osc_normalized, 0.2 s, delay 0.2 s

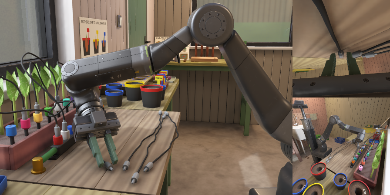R 599 78 20, -35 69 -63, -89 -45 1, 24. Base. Camera 522 716 314, -2 -98 -22, -100 2 0

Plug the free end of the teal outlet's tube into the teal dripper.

[-0.001, 0.001, -0.004, 0.000, 0.000, 0.000, 0.56, 0.000, 0.000, 0.000]
